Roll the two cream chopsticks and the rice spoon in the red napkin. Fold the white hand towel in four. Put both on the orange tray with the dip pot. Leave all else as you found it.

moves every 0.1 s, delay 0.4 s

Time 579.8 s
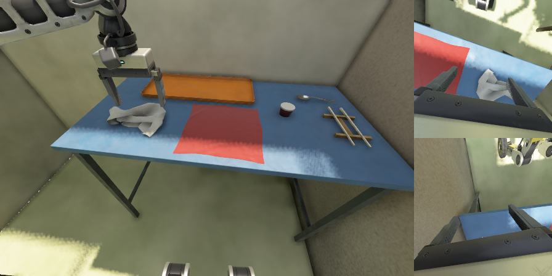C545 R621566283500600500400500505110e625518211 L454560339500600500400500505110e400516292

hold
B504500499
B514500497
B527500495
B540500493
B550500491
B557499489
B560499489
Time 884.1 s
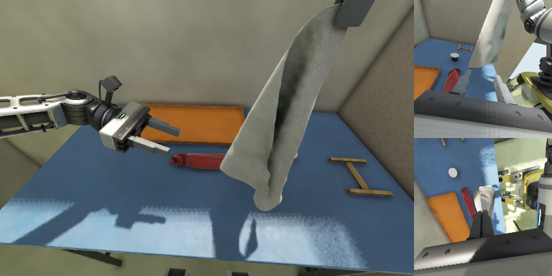C545 R531509294500600500494500400002e592484271 L480565308594526477476500403050e379532272

hold
R500500500500505500500
R500500500500510500500
R500500501500514500500
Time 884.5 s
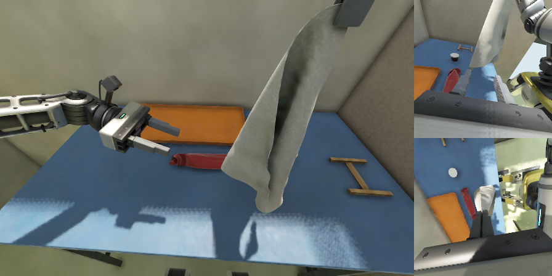C545 R531509294500600500494500400002e592484271 L480565308594526477476500403050e379532272

R499500501500516500500e499494494
R499500501500517500500
R500500501500517500500
R500500501500517500500
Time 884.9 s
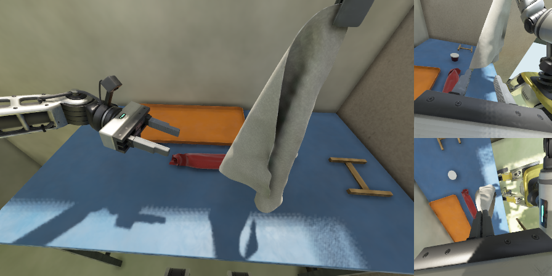C545 R531509294500600500481500402002e592484270 L480565308594526477476500403050e379532272

R499500501500518500500
R499500501500518500500
R499500501500517500500
R499500501500517500500e498494494
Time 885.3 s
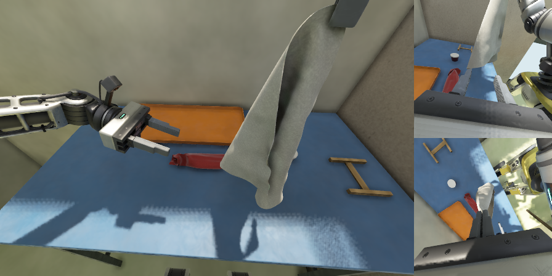C545 R531509294500600500459500409002e592482268 L480565308594526477476500403050e379532272

R499500501500517500500
R499500501500517500500
R500500501500518500500
R500500501500518500500
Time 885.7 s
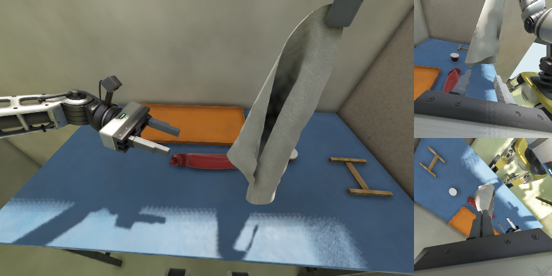C545 R530509295500600500433500425002e591480266 L480565308594526477476500403050e379532272

R499500501500517500500
R499500501500517500500e497494494
R499500501500517500500
R500500501500517500500
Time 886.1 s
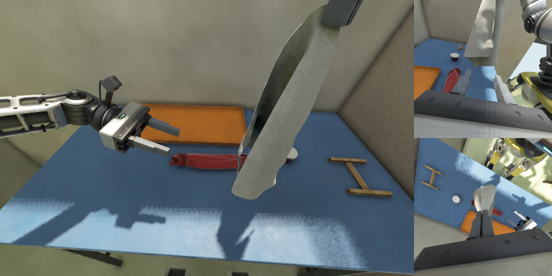C545 R530509295500600500416500446002e590478264 L480565308594526477476500403050e379532272

R500500502500517500500
R499500502500518500500
R499500501500518500500
R499500500500517500500e497494493
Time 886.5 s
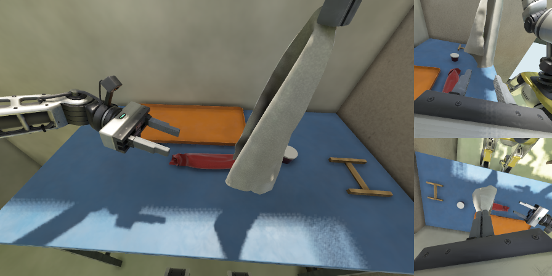C545 R530509296500600500405500470002e589476262 L480565308594526477476500403050e379532272

R500500501500517500500
R500500501500517500500
R499500501500517500500
R499500501500517500500
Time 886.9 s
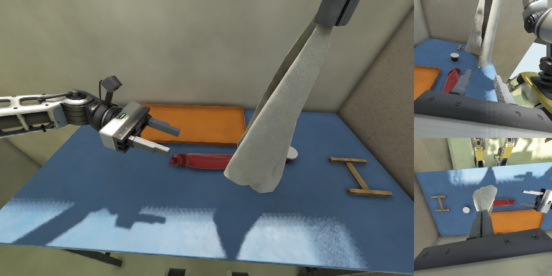C545 R529509296500600500400500494002e589475261 L480565308594526477476500403050e379532272

R499500501500517500500
R500500501500518500500e499500501
R500500501500518500500
R499500501500517500500
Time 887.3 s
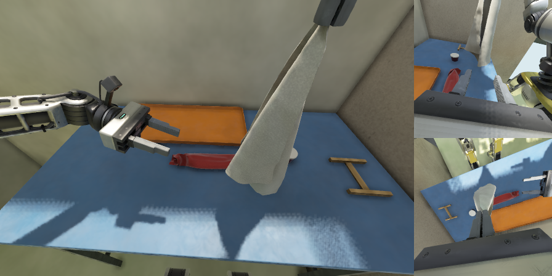C545 R529509297500600500403500523002e587473258 L480565308594526477476500403050e379532272

R499500501500516500500e499500501
R499500501500514500500e501503505
R500501501500511500500
R500500500500506500500
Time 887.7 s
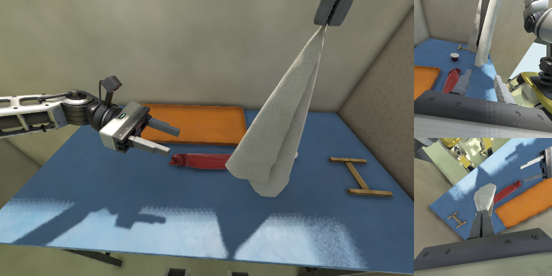C545 R529509297500600500411500546002e587473258 L480565308594526477476500403050e379532272

hold
R500500500
hold
hold
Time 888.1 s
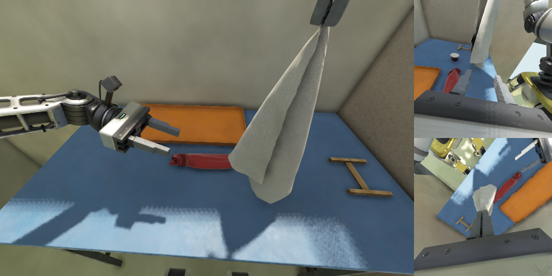C545 R529509298500600500422500562002e587473259 L480565308594526477476500403050e379532272

hold
hold
hold
hold
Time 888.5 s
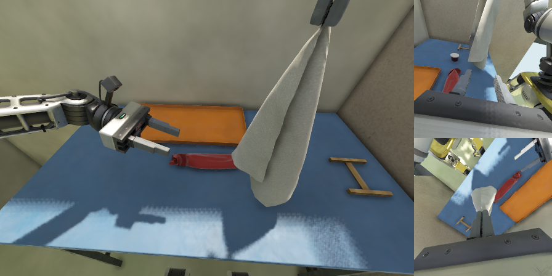C545 R529509298500600500422500562002e587473259 L480565308594526477476500403050e379532272

hold
hold
hold
hold
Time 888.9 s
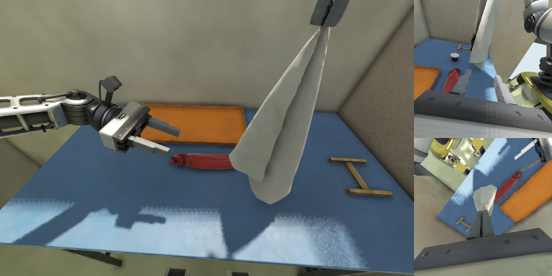C545 R529509298500600500422500562002e587473259 L480565308594526477476500403050e379532272

hold
hold
hold
hold
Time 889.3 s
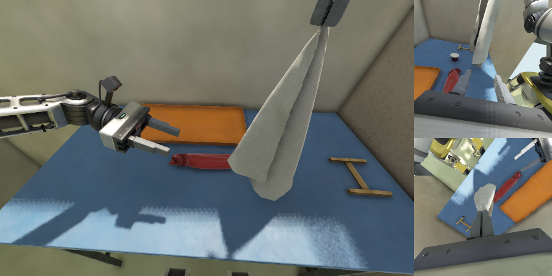C545 R529509298500600500422500562002e587473259 L480565308594526477476500403050e379532272

hold
hold
hold
hold
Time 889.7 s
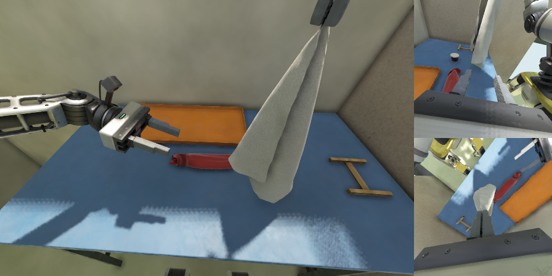C545 R529509298500600500422500562002e587473259 L480565308594526477476500403050e379532272

hold
hold
hold
hold
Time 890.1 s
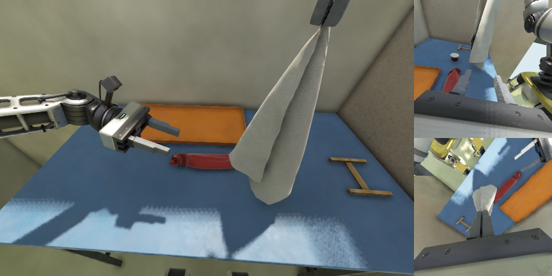C545 R529509298500600500422500562002e587473259 L480565308594526477476500403050e379532272

hold
hold
hold
hold
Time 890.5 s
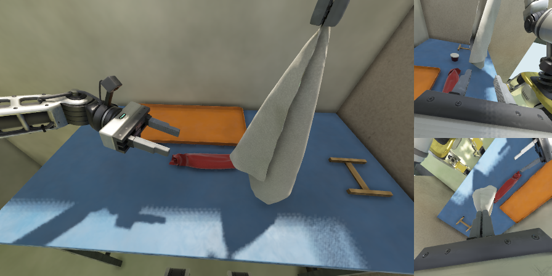C545 R529509298500600500422500562002e587473259 L480565308594526477476500403050e379532272

hold
hold
hold
hold
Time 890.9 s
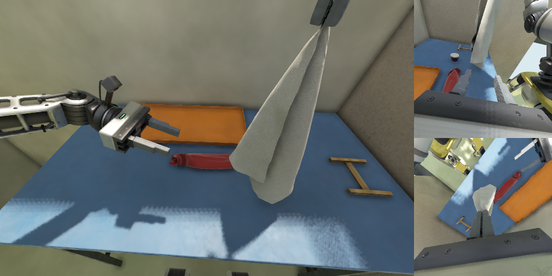C545 R529509298500600500422500562002e587473259 L480565308594526477476500403050e379532272

hold
hold
hold
hold
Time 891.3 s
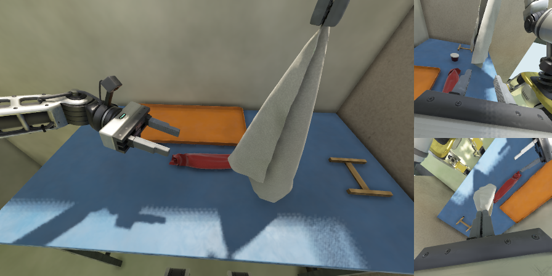C545 R529509298500600500422500562002e587473259 L480565308594526477476500403050e379532272

hold
hold
hold
hold
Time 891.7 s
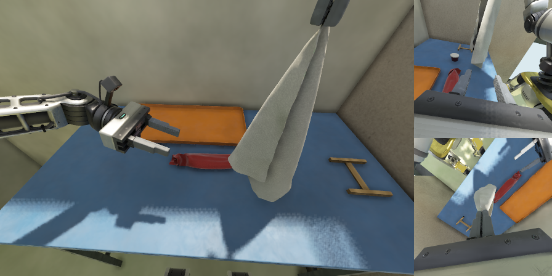C545 R529509298500600500422500562002e587473259 L480565308594526477476500403050e379532272

hold
hold
hold
hold
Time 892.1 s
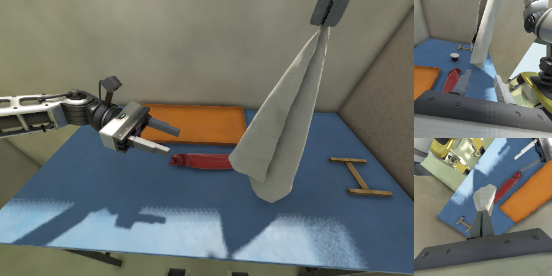C545 R529509298500600500422500562002e587473259 L480565308594526477476500403050e379532272

hold
hold
hold
hold
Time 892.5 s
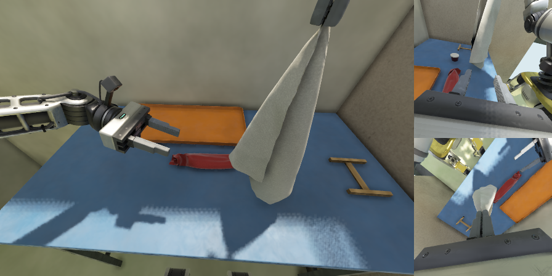C545 R529509298500600500422500562002e587473259 L480565308594526477476500403050e379532272

L502500501500500500478
L510501504500501500500e507498511
L519502508500503500500e516499522
L528504513500505500500e522500530
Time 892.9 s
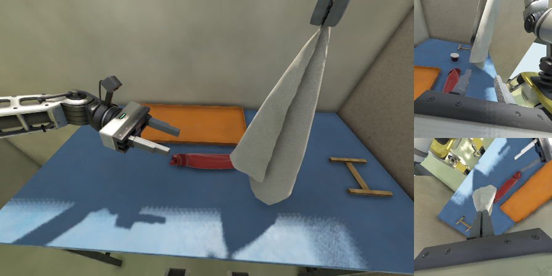C545 R529509298500600500422500562002e587473259 L480565308594526477476500403050e379532272

L534505516500505500500e528502535
L536504516500505500500e532502534
L535504516500505500500
L530503514500504500500
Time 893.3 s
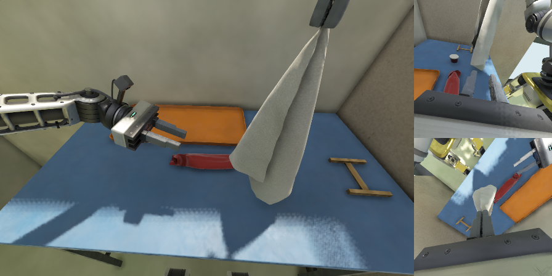C545 R529509298500600500422500562002e587473259 L488566312593526473472500404028e385531281

L523503510500503500500
L512502505
hold
hold
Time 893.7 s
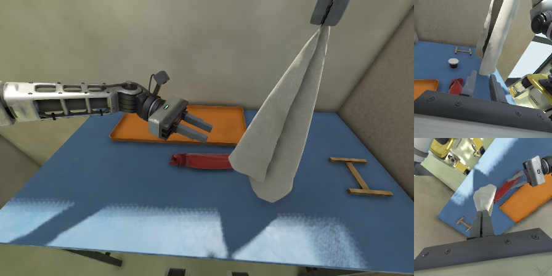C545 R529509298500600500422500562002e587473259 L503568318590526466464500407028e399533294

hold
hold
hold
hold
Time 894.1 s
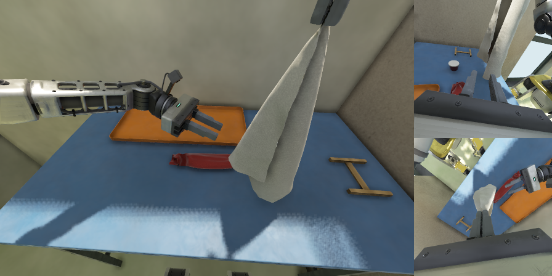C545 R529509298500600500422500562002e587473259 L506568320590526464463500407028e403534296

hold
hold
hold
hold
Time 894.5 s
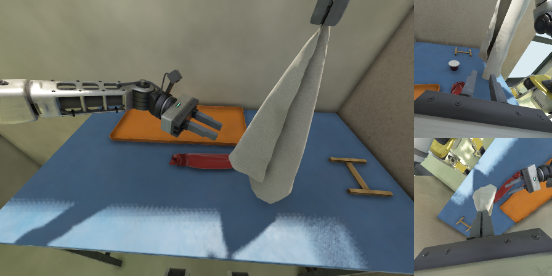C545 R529509298500600500422500562002e587473259 L506568320590526465463500407028e402534296

hold
hold
L509500498502502499500
L518499495504504498500
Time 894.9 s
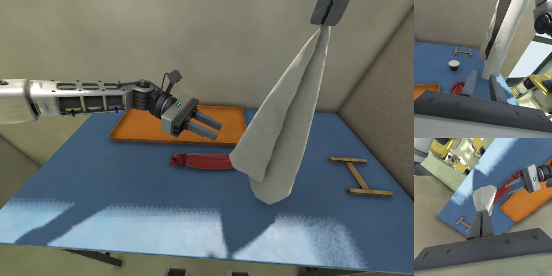C545 R529509298500600500422500562002e587473259 L506568320590526465463500407028e402534296

L526499492506505497500
L530499490507506497500
L528500490506505497500e522501511
L524502491504503498500
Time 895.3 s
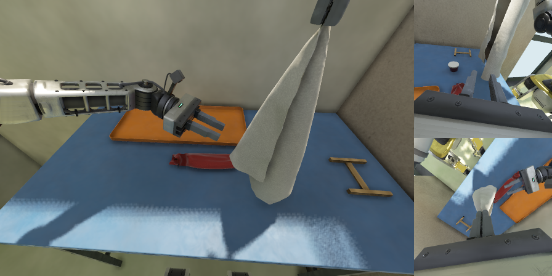C545 R529509298500600500422500562002e587473259 L509568319589526463461502408028e404534297

L518504493502502499500
L514505494
L513505494
L512505493
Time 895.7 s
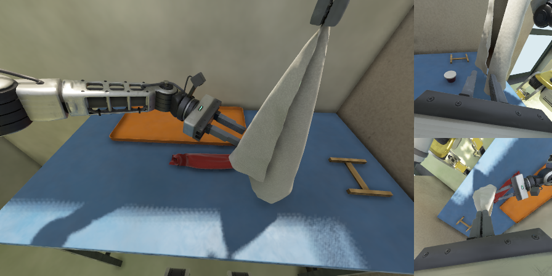C545 R529510298500600500422500562002e587473259 L522569314587526458454513412028e414536302

L510505494
L508504496
hold
L501500500
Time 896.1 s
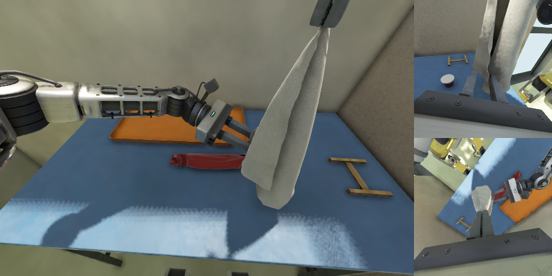C545 R529510298500600500422500562002e587473259 L528571311587526458453513413028e418538303

hold
L500500500
hold
hold
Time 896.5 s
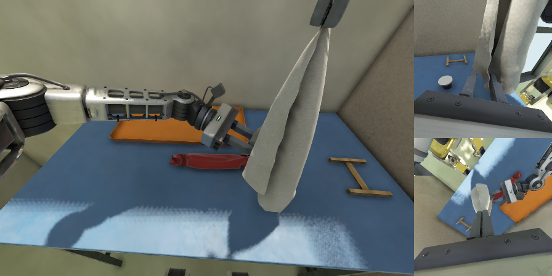C545 R529510298500600500422500562002e587473259 L530572310587526458453513413028e419539304

hold
hold
hold
hold
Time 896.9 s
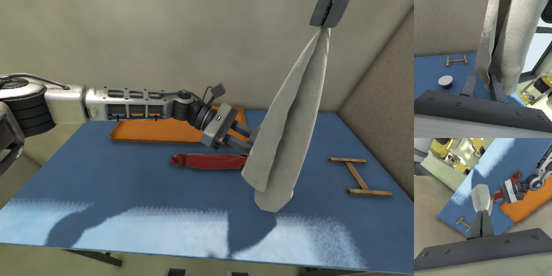C545 R529510298500600500422500562002e587473259 L530572310587526458454513412028e419539304

hold
hold
hold
L500500500502500500472
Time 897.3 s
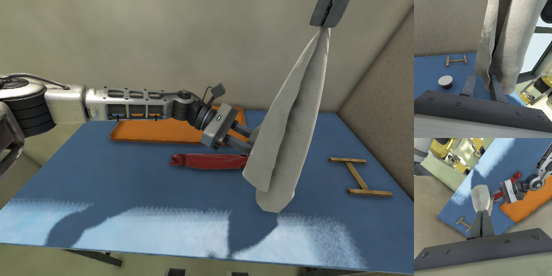C545 R529510298500600500422500562002e587473259 L530572310587526458453513412028e419539304

L500500500502500499500
L500500500500500500500
L500500500498500501500
L500500500
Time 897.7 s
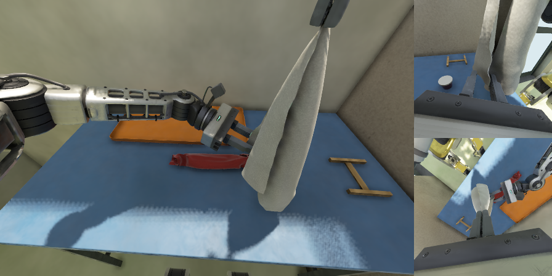C545 R529510298500600500422500562002e587473259 L530572310587526458453514413027e419539304

hold
hold
hold
hold
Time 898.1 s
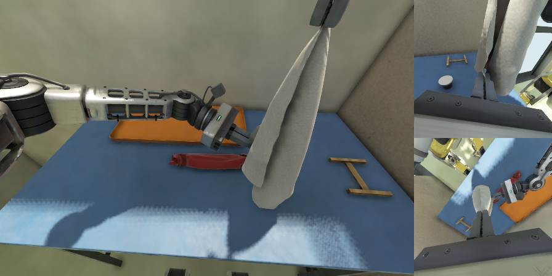C545 R529510298500600500422500562002e587473259 L530572310587526458453513413002e419539304

hold
R500500499500496500500 L495499499501499503500
R501500497500491500500 L490499497501498505500
R501501495500487500500 L485498495501497508500
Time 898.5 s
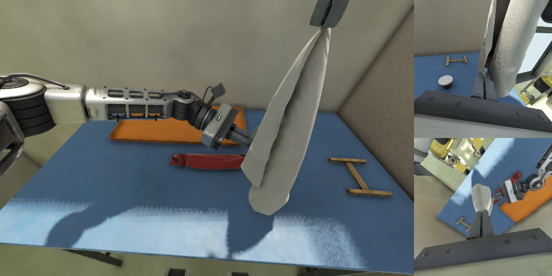C545 R529510298500600500422500562002e587473259 L530572310587526458453513413002e419539304

R501502494500484500500 L482498494502496510500
R502502494500483500500 L481497494502497510500
R502502494500483500500 L480497494502497510500e488470492
R501502495500482500500 L479496494502497511500e488468490
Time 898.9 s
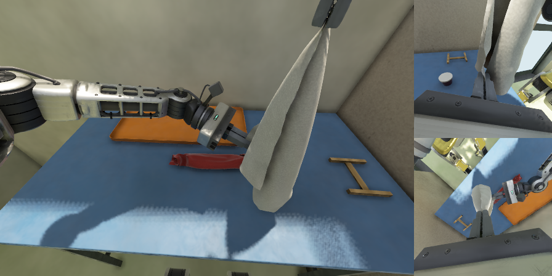C545 R529510296500600500415500552002e588474259 L526571309586533461455511411002e416533303

R501503494500482500500 L478495494502496511500e489468488
R502503494500483500500 L477495494502497511500e488469486
R502503494500483500500 L476495494502497511500e490470485
R501505494500483499500 L476494493501497510500e491472484
